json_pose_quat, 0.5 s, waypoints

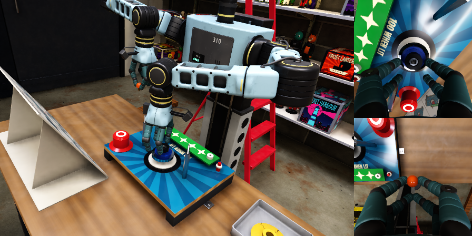R 355 -83 201, 0 0 -100, 0 -100 0, 16, tips 19 -17 131, 19 15 130, -19 6 128, -19 -6 128. L 452 130 106, -1 0 -100, 87 49 0, 42, tips 19 29 131, 19 -29 131, -19 -29 131, -19 29 131. Base. Camera 850 576 534, -63 -60 -49, -73 68 10
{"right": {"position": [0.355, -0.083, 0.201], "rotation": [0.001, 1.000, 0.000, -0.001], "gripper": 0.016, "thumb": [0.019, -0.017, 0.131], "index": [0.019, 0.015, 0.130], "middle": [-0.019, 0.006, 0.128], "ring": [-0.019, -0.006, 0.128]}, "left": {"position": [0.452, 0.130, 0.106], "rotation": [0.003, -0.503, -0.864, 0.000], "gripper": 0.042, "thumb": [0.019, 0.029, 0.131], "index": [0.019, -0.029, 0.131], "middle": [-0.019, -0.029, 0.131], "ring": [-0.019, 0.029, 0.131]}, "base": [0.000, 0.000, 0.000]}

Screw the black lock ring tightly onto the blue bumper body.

{"right": {"position": [0.355, -0.083, 0.202], "gripper": 0.000, "thumb": [0.019, -0.008, 0.127], "index": [0.017, 0.000, 0.124], "middle": [-0.019, -0.001, 0.125], "ring": [-0.019, 0.001, 0.125]}, "left": {"position": [0.462, 0.147, 0.106], "rotation": [0.001, 0.022, -1.000, -0.001], "gripper": 0.026, "thumb": [0.019, 0.019, 0.131], "index": [0.019, -0.019, 0.131], "middle": [-0.019, -0.019, 0.131], "ring": [-0.019, 0.019, 0.131]}}
